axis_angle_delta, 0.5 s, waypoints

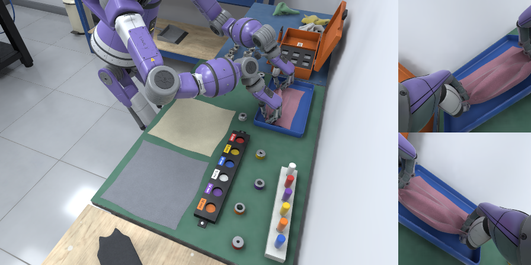R 578 -118 22, 2 0 -100, 100 0 2, 0, tips 16 41 122, 21 55 124, 4 57 124, -12 53 122. L 583 82 23, 1 0 -100, -100 0 -1, 2, tips 16 -40 122, 21 -57 124, 4 -58 125, -13 -54 122. Base. Camera 635 -907 731, -27 63 -73, 92 39 0

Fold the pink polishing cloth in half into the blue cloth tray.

right position: 0.8 0.1 2.2; rotation: 0.44 -0.90 -0.02 0.5; gripper: 0.0; thumb: 0.0 0.6 -0.2; index: 0.0 -0.3 -0.1; middle: 0.0 -0.2 -0.1; ring: 0.0 0.1 0.0
left position: 0.7 -0.1 2.1; rotation: -0.04 -1.00 0.01 1.1; gripper: 0.0; thumb: 0.1 -0.6 -0.2; index: 0.0 0.4 -0.1; middle: 0.0 0.2 -0.1; ring: 0.0 0.0 0.0
